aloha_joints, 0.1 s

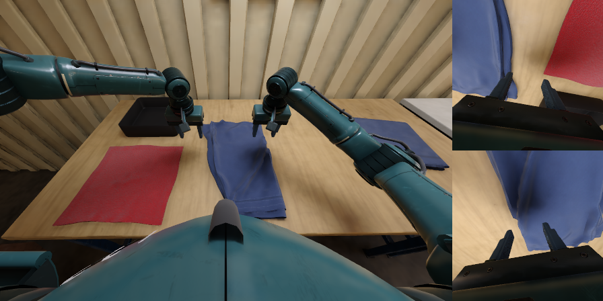R joints 62 27 -53 91 56 -104 49, 535 -143 909, 18 1 -98, 0 100 1, 60. L joints 104 29 -114 91 93 -68 60, 529 129 909, 17 0 -99, 1 100 0, 60. Torso joints 361. Base. Head 0 48. Camera 108 0 1287, 67 0 -74, 0 -100 0
[1.814, 0.507, -1.984, 1.592, 1.631, -1.190, 1.054, 0.55, 1.081, 0.464, -0.932, 1.585, 0.971, -1.821, 0.854, 0.55, 0.361, 0.000, 0.000, 0.000, -0.002, 0.839]

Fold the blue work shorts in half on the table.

[1.813, 0.509, -1.984, 1.591, 1.632, -1.189, 1.052, 0.55, 1.082, 0.461, -0.934, 1.583, 0.970, -1.821, 0.854, 0.55, 0.361, 0.000, -0.025, 0.000, -0.002, 0.838]
